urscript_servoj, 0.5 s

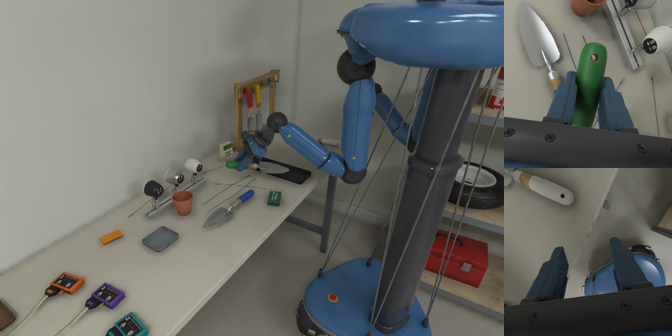R joints -2 -6 132 0 -107 -148, 434 -207 143, 34 1 -94, -47 -86 -17, 52. L joints 46 -12 138 -7 -87 -143, 323 506 182, 34 53 -77, 94 -17 30, 29. Torso joints 697. Base. Camera -664 994 779, 76 -42 -49, -49 -87 -1
servoj([-0.0270, -0.0981, 2.3007, -0.0025, -1.8601, -2.5909]) # right
rq_move(114) # right
servoj([0.7981, -0.2089, 2.4098, -0.1308, -1.5270, -2.4883]) # left
rq_move(176) # left
set_torso([0.697])
set_base([0.000, 0.000, 0.0000])

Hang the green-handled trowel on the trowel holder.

servoj([-0.0259, -0.0984, 2.3008, -0.0010, -1.8596, -2.5914]) # right
servoj([0.2608, -0.2194, 2.4414, -0.4378, -1.4794, -2.2061]) # left
rq_move(255) # left
set_base([0.000, 0.000, 0.0001])
